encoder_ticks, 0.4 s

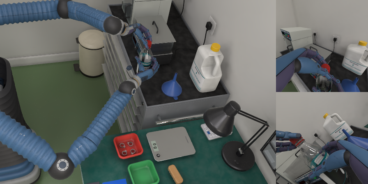R joints 67 40 -56 93 -131 13 -74, 923 -73 958, 23 97 0, 97 -23 0, 70, tips 15 -1 146, 23 83 142, 6 84 142, -11 86 138. L joints 93 13 -66 88 24 -101 127, 921 -80 1073, 62 -35 -71, -53 -85 -4, 36, tips 15 -18 145, 23 -68 143, 6 -69 143, -10 -63 138. Torso joints 236. Camera 411 -1234 2100, 27 61 -74, 95 -28 12
2805,2499,1408,3107,560,2191,1207,70,15,-1,146,23,83,142,6,84,142,-11,86,138,3108,2195,1296,3048,2325,904,3496,36,15,-18,145,23,-68,143,6,-69,143,-10,-63,138,236

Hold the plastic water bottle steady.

2805,2499,1409,3107,560,2191,1207,54,16,26,149,22,61,138,6,73,140,-11,79,137,3107,2196,1296,3050,2324,904,3496,40,15,-15,145,23,-71,143,6,-71,142,-10,-65,138,236
